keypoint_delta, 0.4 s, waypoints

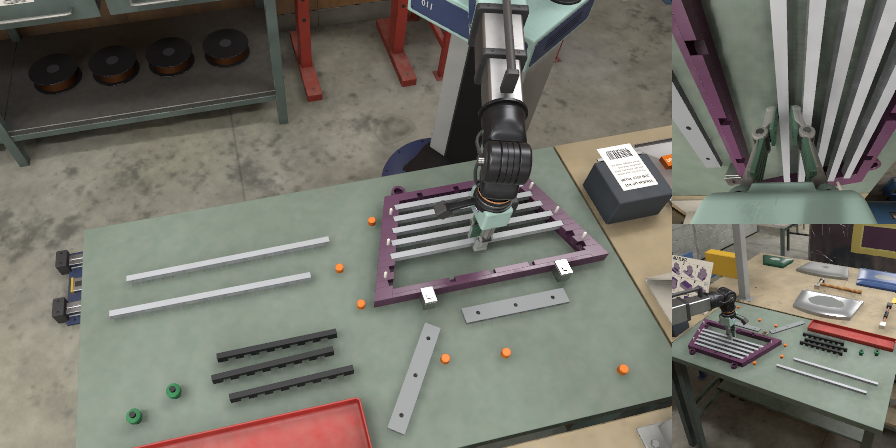R 276 937 611, 0 100 0, -22 0 98, 16. Base. Camera 965, -1 82 57, 100 1 0

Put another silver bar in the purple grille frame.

R489455498501500500501500500 B500500500
